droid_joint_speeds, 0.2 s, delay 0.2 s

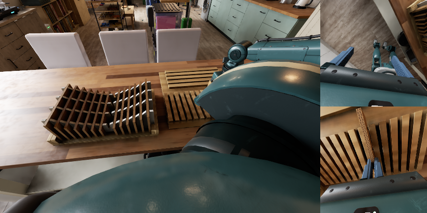R joints 71 123 -91 117 92 -70 32, 186 -552 59, 1 0 -100, -63 -78 0, 7. L joints 125 63 -91 123 121 -106 65, 319 243 295, 0 0 -100, 0 -100 0, 110. Torso joints 458. Base. Head -46 49. Camera 84 -56 468, 46 -47 -75, -72 -70 0

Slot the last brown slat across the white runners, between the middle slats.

[0.02, -0.28, 0.43, 0.34, 0.05, -0.36, 0.67, 1.00, -0.01, 0.00, -0.01, 0.01, -0.02, 0.01, 0.00, 0.00, 0.007, 0.000, 0.000, 0.00, 0.00, 0.00]
